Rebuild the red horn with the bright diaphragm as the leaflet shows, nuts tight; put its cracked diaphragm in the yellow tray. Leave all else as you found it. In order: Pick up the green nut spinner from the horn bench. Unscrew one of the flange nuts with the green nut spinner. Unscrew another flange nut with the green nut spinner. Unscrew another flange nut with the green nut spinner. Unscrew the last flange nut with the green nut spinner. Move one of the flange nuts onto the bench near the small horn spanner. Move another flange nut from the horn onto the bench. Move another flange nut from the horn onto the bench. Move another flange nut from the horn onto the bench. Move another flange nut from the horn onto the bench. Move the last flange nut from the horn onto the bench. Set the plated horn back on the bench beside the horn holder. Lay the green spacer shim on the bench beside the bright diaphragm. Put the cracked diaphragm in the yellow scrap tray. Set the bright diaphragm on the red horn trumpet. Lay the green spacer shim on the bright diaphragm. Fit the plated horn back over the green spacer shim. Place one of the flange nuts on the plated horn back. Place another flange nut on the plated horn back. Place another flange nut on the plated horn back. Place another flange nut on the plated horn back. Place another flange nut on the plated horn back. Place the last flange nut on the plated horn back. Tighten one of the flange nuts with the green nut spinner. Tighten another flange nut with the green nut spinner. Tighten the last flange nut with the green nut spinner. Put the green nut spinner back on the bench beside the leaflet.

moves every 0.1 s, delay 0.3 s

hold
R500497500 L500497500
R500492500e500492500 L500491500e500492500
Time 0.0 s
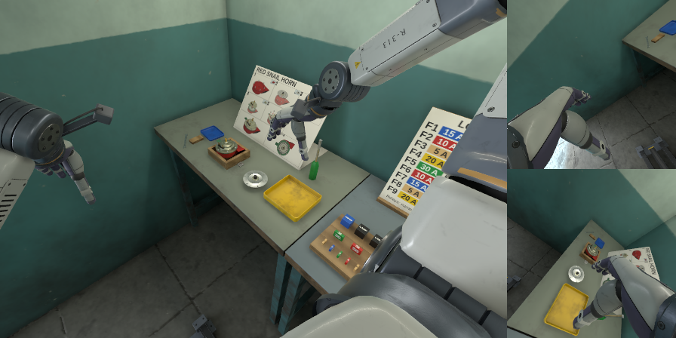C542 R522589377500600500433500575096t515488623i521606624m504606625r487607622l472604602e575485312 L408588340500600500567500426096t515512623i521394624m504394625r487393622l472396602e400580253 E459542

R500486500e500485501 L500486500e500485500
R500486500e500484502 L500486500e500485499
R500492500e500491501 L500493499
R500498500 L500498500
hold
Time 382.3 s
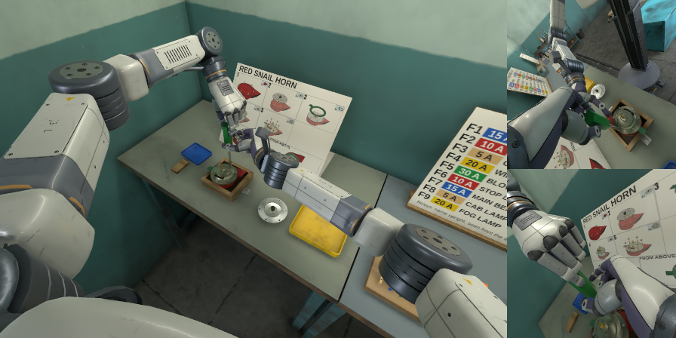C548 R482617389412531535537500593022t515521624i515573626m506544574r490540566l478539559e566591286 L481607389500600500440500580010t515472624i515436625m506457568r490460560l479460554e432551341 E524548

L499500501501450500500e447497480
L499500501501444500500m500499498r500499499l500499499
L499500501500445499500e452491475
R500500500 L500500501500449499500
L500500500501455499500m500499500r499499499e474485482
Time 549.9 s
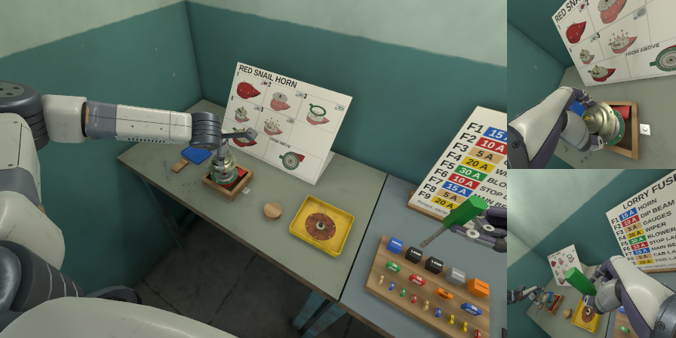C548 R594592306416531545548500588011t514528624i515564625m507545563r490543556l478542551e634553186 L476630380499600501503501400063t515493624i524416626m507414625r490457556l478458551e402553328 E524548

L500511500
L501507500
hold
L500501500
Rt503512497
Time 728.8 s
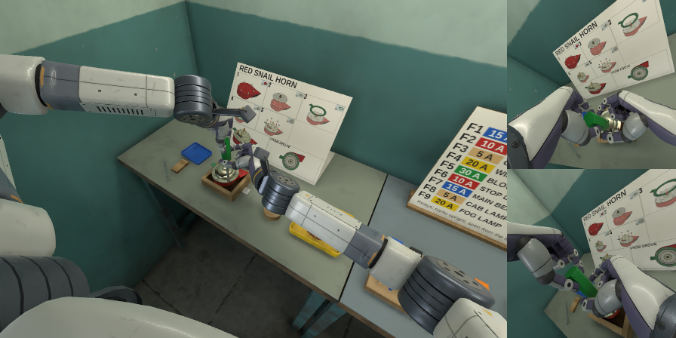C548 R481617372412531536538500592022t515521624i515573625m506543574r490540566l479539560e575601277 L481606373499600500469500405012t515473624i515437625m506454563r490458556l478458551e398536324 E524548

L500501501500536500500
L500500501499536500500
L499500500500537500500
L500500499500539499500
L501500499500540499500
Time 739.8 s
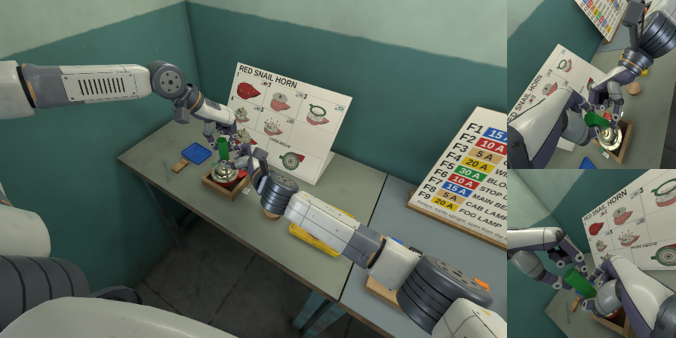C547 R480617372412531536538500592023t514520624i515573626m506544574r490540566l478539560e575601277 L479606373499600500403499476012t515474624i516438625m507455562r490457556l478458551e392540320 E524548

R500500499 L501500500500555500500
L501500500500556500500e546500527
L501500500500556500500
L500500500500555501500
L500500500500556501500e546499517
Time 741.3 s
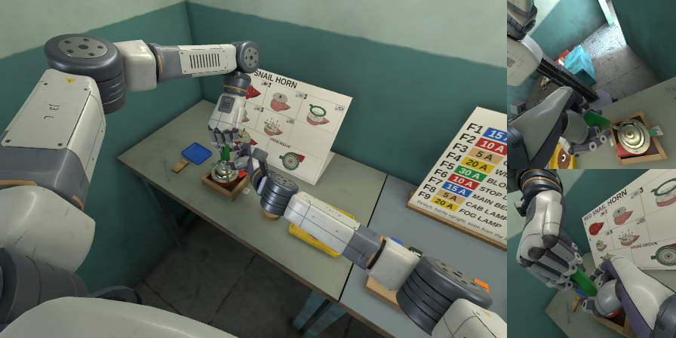C548 R480617372412531536538500592023t514520624i515573626m506544574r490540566l478539560e575602277 L480606372500600499538500593012t516472624i516437626m507455562r490457556l478458551e435542342 E524548

Rt501505500i500494500 Lt500496499i500505499
Ri500494500 Lt500501500i500499500
Rt500504500i500494500 L500500500t500502500i500497500
Rt500503500i500498499 Lt500504500i500495500
Rt500503500 Lt500510500i501489499m500501504r500502504l500501503
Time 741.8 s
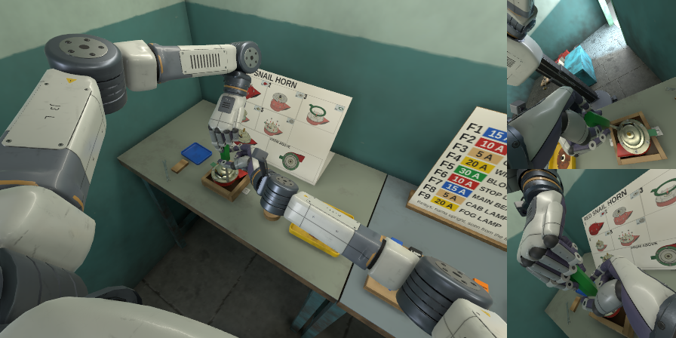C548 R480617372412531536538500592018t515524624i515569626m506544574r490540566l478539560e575602277 L480606372500600500538500593013t516473624i515436626m507455562r490457556l478458551e435542342 E524548

Rt500504500 Lt499506500i500490499m500502507
Rt500504500i500501500 Lt499503500i500495500m499501508r500502507l501502506
Rt500502500i500498500 Li499500500m499500506l500501503
Rt500505498i501492498m500499498r500500498l500501498 Lt500499500m500500505l500500503
Rt501510497i502487497m500500497r500500497l501500497 Lm500500503r500500502l500500502
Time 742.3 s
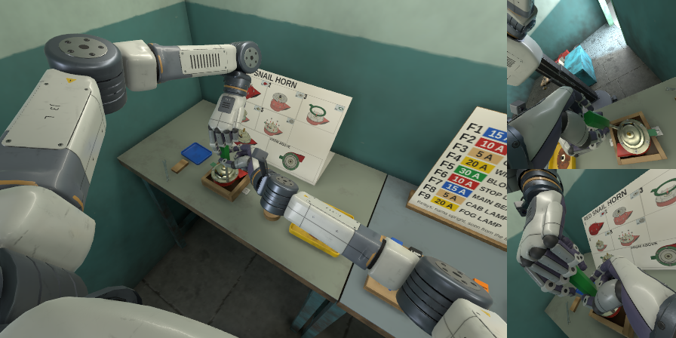C548 R480617372412531536538500592013t515528624i515567625m506544574r490540566l478539560e575602277 L480606372500600500538500593026t515481624i516424625m507457568r490459559l478459554e435542342 E524548

Rm500500497l501501497 Li500501500r500500502
Rt501511497i501489497m500500497r500500497l501501497 Lr500500502
Rt501512497m500500497r500500497 L500500500500492500500r500500502l501500501
Rm500500497l500500498 L500500500500482500500
Rm500500497r500500497l500500498 L499500500501467500500e484500497
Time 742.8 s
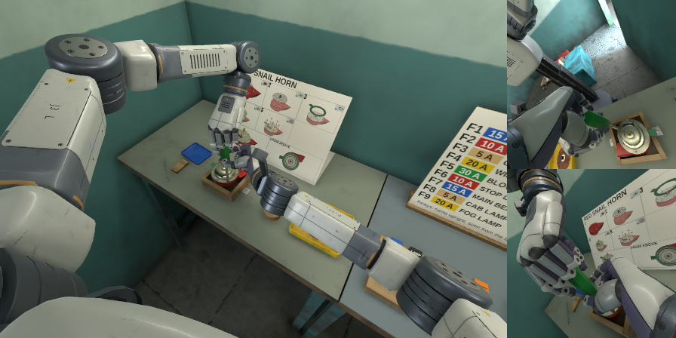C548 R480617372412531536538500592011t515529624i516565625m506544572r490540564l479539557e575602277 L480606372500600500538500593024t515480624i515425625m506457574r490460564l478460558e435542342 E524548

L499500500501455500500l500501501
Rm500500497r500501497l500501498 L499500500500448500500
R499500501 L499500500500445499500e458501486
Rm500500497r500501498l500501498 L500500500500445499500
R500500500 L500500500500444499500
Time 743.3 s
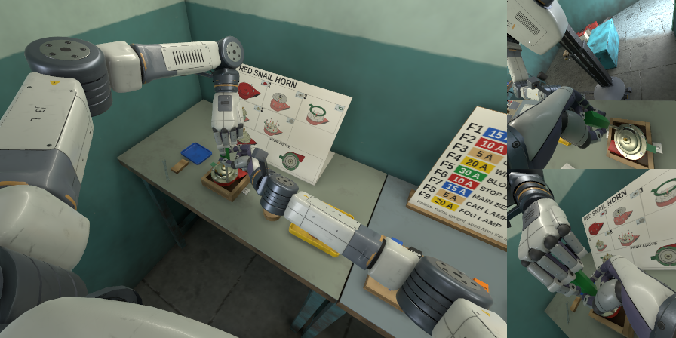C548 R480617372412531536538500592010t515529624i515565625m507544567r490540559l479540554e574601277 L479606372500600501496499600024t515480624i515426625m506457574r490460566l479461559e429543340 E524548

L500500500500444499500e452499474
Ri502489497m500501499r500501499 L500500500501445499500
L500499500501448500500
L500500500500450500500e469494475
L501499500501454499500
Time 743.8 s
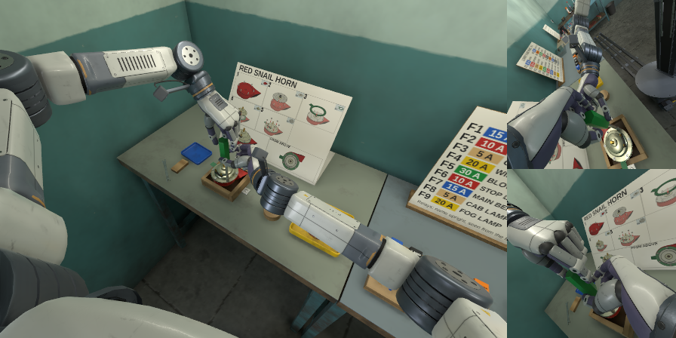C548 R480617372412531536538500592010t515529624i515565625m507544564r490541557l478541551e575602277 L479607373499600500410500544024t515480624i515426625m506457574r490460566l478461560e407543331 E524548

L501500500501459499500
L500500499500463499500
L500501499500464500500
L500500500500464500500e495505496
L500500501500463500500
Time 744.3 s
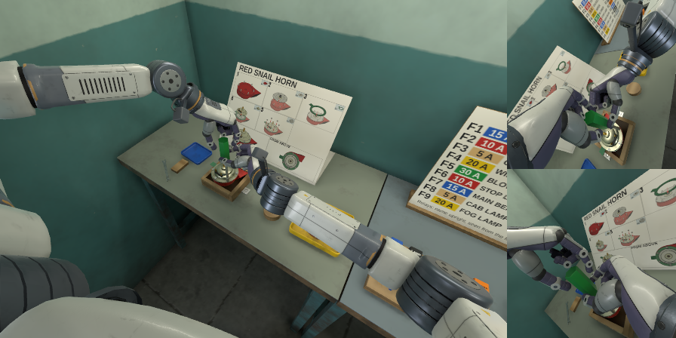C547 R480617372412531536538500592011t515529624i515565625m507545563r490542556l478541551e575601277 L479606373499600500404500471024t515480624i515426625m506457574r490460566l478461560e392540320 E524548

L499500501500461500500
L500499501501457500500
L500499501501454500500
L501500501500450500500
L501500501500447500500
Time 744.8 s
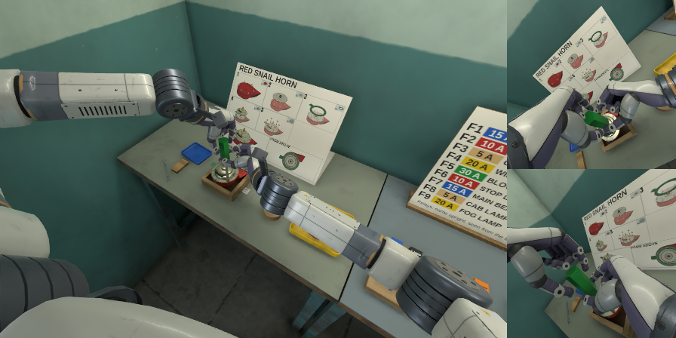C548 R480617372412531536538500592011t515529624i516565625m507545563r490542556l478541551e575601277 L479606372500600500447499415024t515480624i515426625m506457574r490460566l478461560e391541318 E524548

L500500501500444500500
L500500501500444501500e547493528
L500500500500445501500
L500500500499444501500
L499502499499444501500e544493516
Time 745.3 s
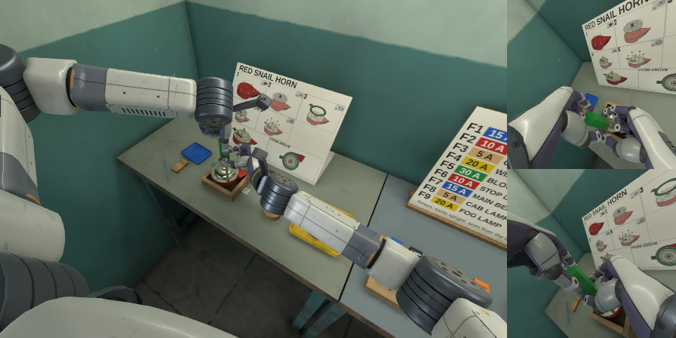C548 R480617372412531536538500592011t515529624i516565625m507545563r490542556l478541551e574601277 L479606373501600500535500406024t515480624i515426625m506457574r490460566l478461560e405540330 E524548

L499501499499444501500e545482512
L500499500500444501500e540476507
L501499499499448500500e533485505
L501499500500467500500
L499500500500487500500
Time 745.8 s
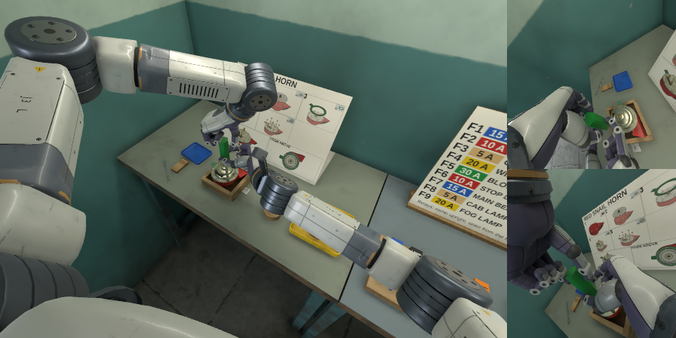C548 R480617372412531536538500592011t515529624i516565625m507545563r490542556l478541551e575601277 L479606372500600500597500477024t515480624i515426625m506457574r490460566l478461560e428536339 E524548

L499500500
hold
hold
hold
Rt501509498i501492498 Lt500495500i500505500
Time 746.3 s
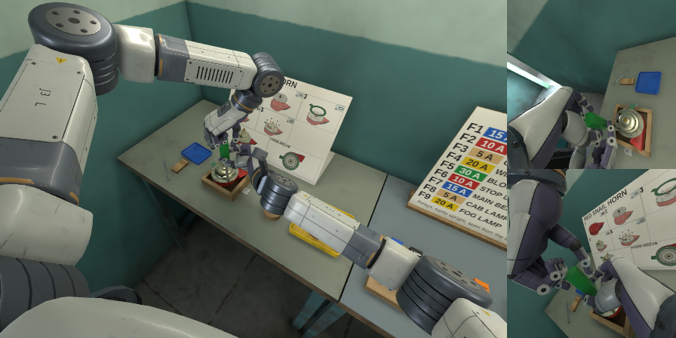C548 R480617372412531536538500592011t515529624i516565625m507545563r490542556l478541551e575601277 L479606372500600500599500517024t515480624i515426625m506457574r490460566l478461560e437533341 E524548

Rt500503499i500497499
Rt500499500i500501500 Lt500495500i500505500
Rt500497500i500503500 Lt500496500i500505500
Rt500495500i500505500 Lt500496500i500505500
Rt500493500i500506500m500499505r500500503l500499501 Lt500496500i500506500
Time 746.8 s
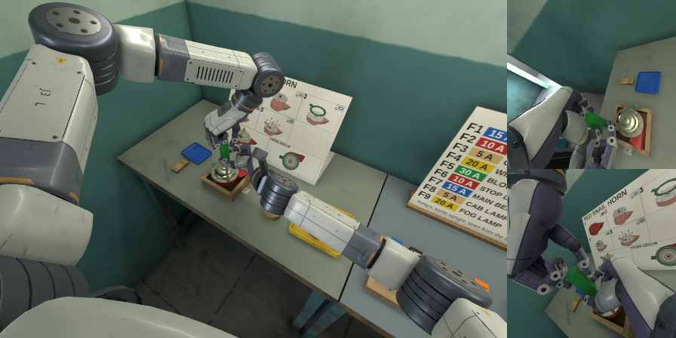C548 R480617372412531536538500592012t515528624i515566625m507545563r490542556l478541551e574601277 L479606373500600500599500517018t515476624i515430625m506457574r490460566l478461560e436533341 E524548

Rt500495500m500498507r500499504l501498506 Lt500496500i500506500
Rm500498508r500498507 Lt500498499i500503499
Rm500500506l500499502 Lt500493498i501507498m500500499r500500498l501499498
Rr500499505l500500502 Lt501487496i502511496m500500497r500500497
Rm500501502r500500502 Li502512496l501500497
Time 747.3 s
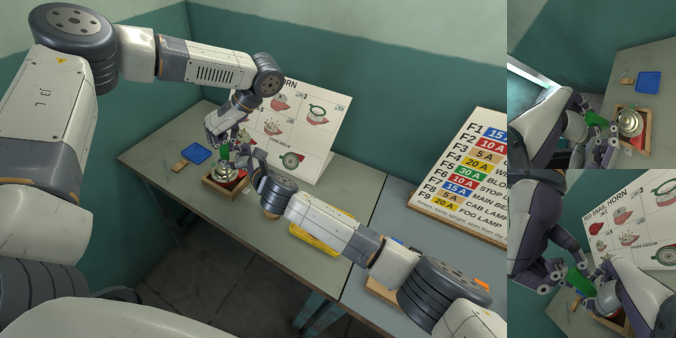C548 R480617372412531536538500592022t515521624i515572625m507543569r490541560l479540555e574601277 L479606373500600500599500517012t515473625i515435626m506457574r490460566l478461560e436533341 E524548

Rr500500502 Lt501486496i502513496m500500497r500500497l501500497
Rl500500502 Lt501487497m500500497r500500497
Lm500500497r500500497l500500498
L500500500500502500500m500500497r500500497l500500498
L500500500500510500500
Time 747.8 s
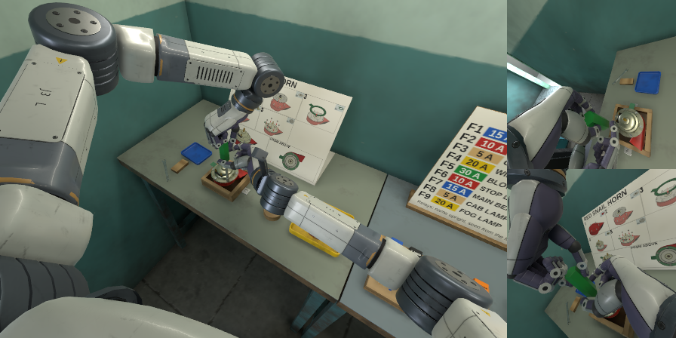C548 R480617372412531536538500592022t515521624i515573625m507544574r490540565l479539558e574601277 L479606372500600500599500517011t515472624i516436625m506456571r490460563l479461557e436533341 E524548

L500500500500520500500m500500497r500499497l500499498e494492497
L500500500500535500500
L500500501500547500500m500500497l500499498
L500500501500554500500m500499498r499499498e470489490
L500500501500555500500
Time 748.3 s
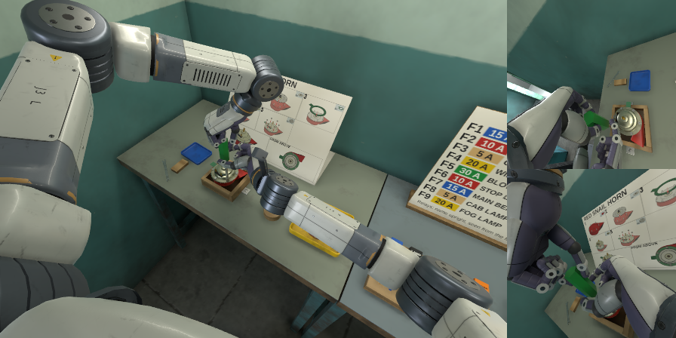C548 R480617372412531536538500592023t515521624i515573625m507544574r490540566l478539559e574601277 L479606373500600500600500497011t515472624i516436625m506456566r490459558l479460553e435531340 E524548

L501500500500555500500e457506486
L501500500500554500500m500499499r500498499l500499499
L501500500500555500500
L501500500500555500500e448518474
L500500499500555500500
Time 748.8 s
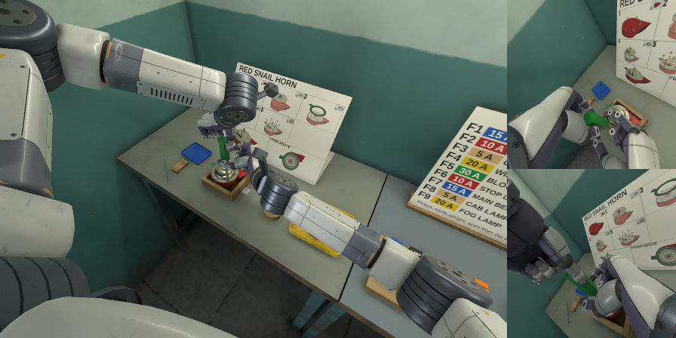C547 R480617372412531536538500592023t515521624i515573625m507544574r490540566l478539559e574601277 L480606373500600500555500417011t516472624i516436625m506455563r490458556l478459551e420529335 E524548

L500500500500553499500
L500500500500549499500
L500500500499543499500
L500500500499539499500e489501490
L500500501500538499500
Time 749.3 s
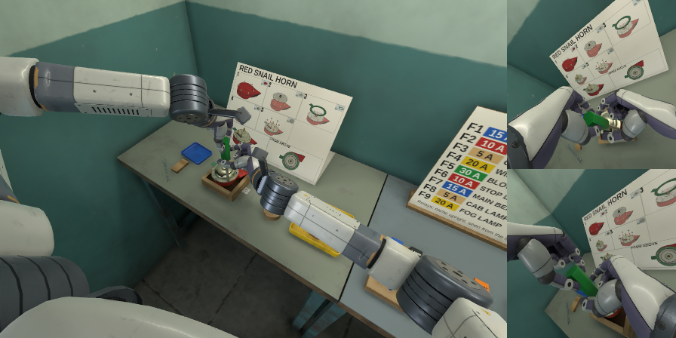C547 R480617372412531536538500592023t515521624i515573625m507544574r490540566l478539559e575601277 L480606373499600500463500407011t516472624i516436625m506455562r490457556l478458551e397537323 E524548

L500500501500536500500
L500500500500536500500
L500500500500537500500
L500500499500539499500
R501500500 L500500499500542499500
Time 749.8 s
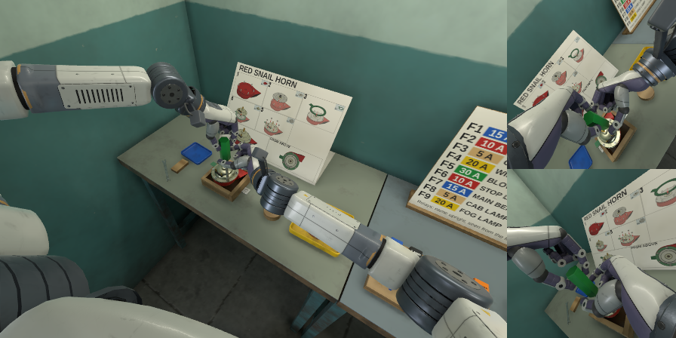C547 R480617372412531536538500592023t515521624i515573625m507544574r490540566l478539559e575601277 L480606372499600500413499451011t516472624i516436625m506455562r490457556l478458551e391539318 E524548

L500500499500548500500
L500500499500553500500e534503526
L501500499500556500500
L500500499500556500500
L499500499500556500500e546501524
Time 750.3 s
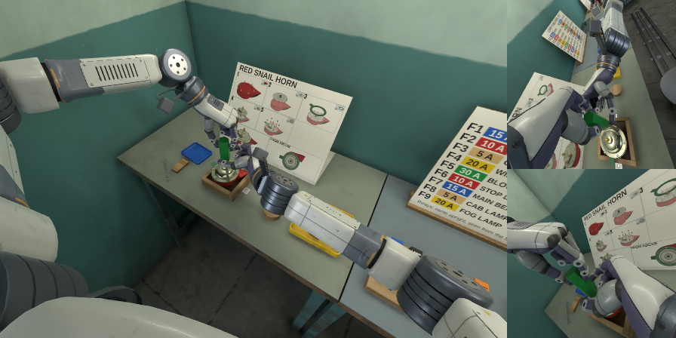C547 R481617372412531536538500592023t515521624i515573625m507544574r490540566l478539559e575601277 L480606372500600500403500524011t516472624i516436625m506455562r490457556l478458551e398543325 E524548

R500500499 L498500500500556501500
L499500500500555501500
L499500500500555501500e540498513
L498500500500555501500
L498500501501547502500e525493505
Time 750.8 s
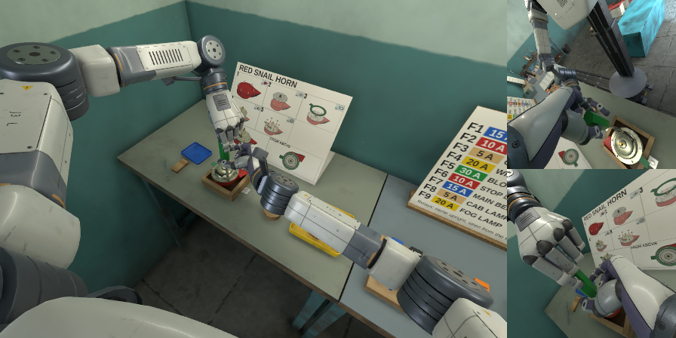C548 R481617372412531536538500592023t515521624i515573625m507544574r490540566l478539559e575601277 L480606372501600500467500594011t516472624i516436625m506455562r490457556l478458551e419543337 E524548

L499500501501527502500
L499500501500510501500
hold
L499500500
Rt500503500i500498500 Lt501489497i501510497
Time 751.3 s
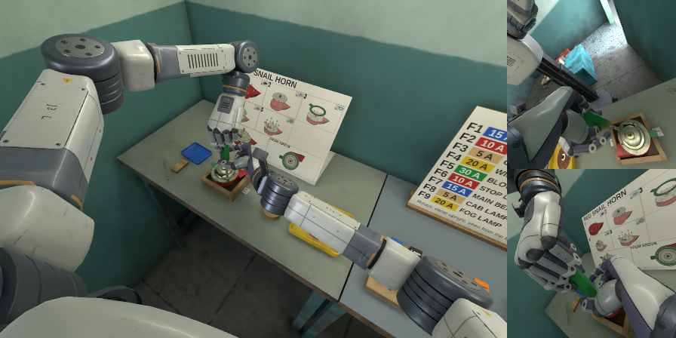C547 R480617372412531536538500592023t515521624i515573625m507544574r490540566l478539559e574601277 L479606372500600500538500593011t516472624i516436625m506455562r490457556l478458551e434542342 E524548

Rt500504500i500496500 Lt500495499i500504499
Rt500504500 Lt500501500i500499500
Rt500503500i500496500 Lt500503500i500498500
Rt500503500i500497500 Lt500505500i500496500
Rt500503500i500496500 Lt500508500i500492500m500501504r500502504l500501503
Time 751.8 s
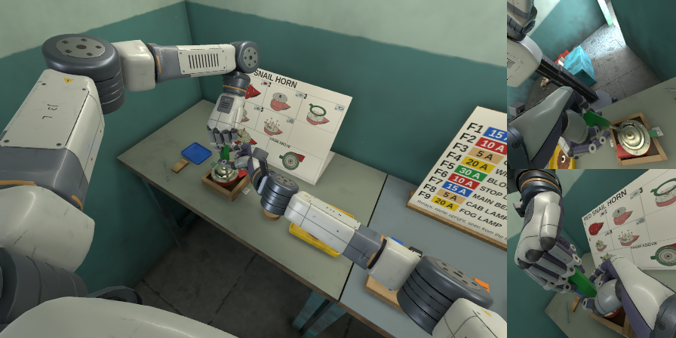C548 R481617372412531536538500592018t515523624i515570625m507544574r490540566l478539559e575601277 L479606372500600499538500592012t515472624i515435625m506455562r490457556l478458551e434542342 E524548

Rt500503500i500496500 Lt500506500i500493500m500502507
Rt500503500i500496500 Li500496500m500502507r500502507l501502506
Rt500501500i500499500 Lm500501507r500500504l501501503
Rt500505499i500495499m500500499r500500499l501500499 Lm500500505r500500504
Rt500510497i501490497m500500497r500500497l501500497 Ll500500502
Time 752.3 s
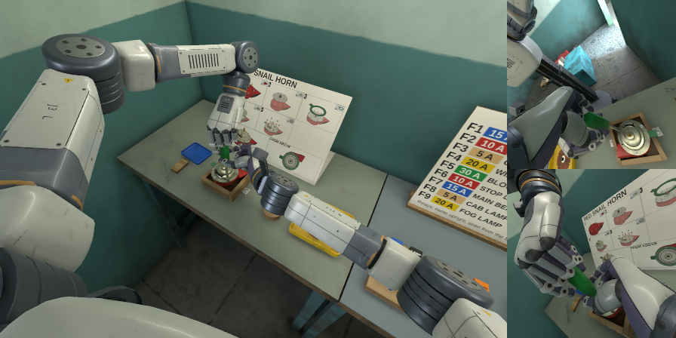C548 R481617372412531536538500592013t515527624i515566625m507544574r490540566l478539559e575601277 L479606372500600499538500592023t515480624i515427625m506456568r490459559l478459553e434542342 E524548

Rt501512497i502488497 Lr500500502
Rt501513497i502488497m500500497r500500497l501500497 Lr500500502
Rm500500497r500500497l500500498 Lm500500501l500500502
Rm500500497l500500498 L500500500500499500500r500501501
Ri502487496m500500497r500500497l500500498 L500500500501492500500
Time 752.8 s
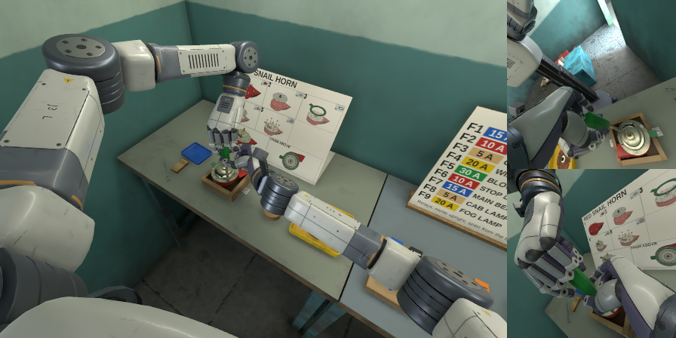C548 R481617372412531536538500592011t515528624i516565625m507544571r491540563l479539557e575601277 L479606372500600499538500592024t515481624i515426625m506457574r490459564l478460558e434542342 E524548

L500500501501482500500
Rm500500497r499500497l500501498 L500500501500467500500e486501497
R499500501 L500500500500454500500
Rm500500497r500501498l500501498 L500500500500447500500
L500500500500446499500e459501486
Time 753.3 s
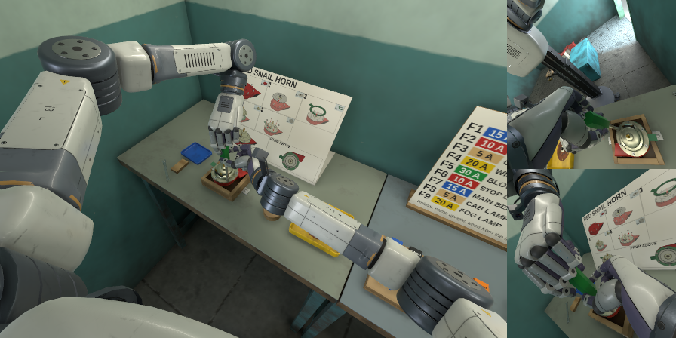C548 R480617372412531536538500592010t515529624i516565625m507544567r491540559l479539554e575601277 L479606372500600500522500598024t515481624i515426625m506457574r490460566l478460559e433543341 E524548

L500500501500445499500
Rm500501499r499501499l500501499 L500500501500445499500
L500500500500445499500e454498475
L500500500501445500500
Rr500502500 L500499500501448500500
